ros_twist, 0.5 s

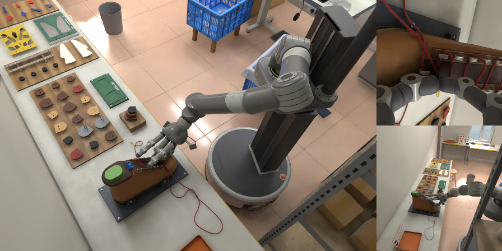R 667 238 110, 67 45 -59, 48 34 81, 0, tips 0 -11 158, 30 105 171, 0 8 161, -30 106 171. Base. Camera 701 771 1128, -16 -55 -82, -98 21 5

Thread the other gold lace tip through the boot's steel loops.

twist: {linear: {x: 0.001, y: -0.002, z: -0.003}, angular: {x: -0.18, y: -0.17, z: -0.14}}
gripper: {position: 0.000}
thumb: {thumb_x: 0.000, thumb_y: 0.000, thumb_z: 0.000}
index: {index_x: 0.000, index_y: 0.000, index_z: 0.000}
middle: {middle_x: 0.000, middle_y: 0.000, middle_z: 0.000}
ring: {ring_x: 0.000, ring_y: 0.000, ring_z: 0.000}
cmd_vel: {linear: {x: 0.000, y: 0.000}, angular: {z: 0.000}}
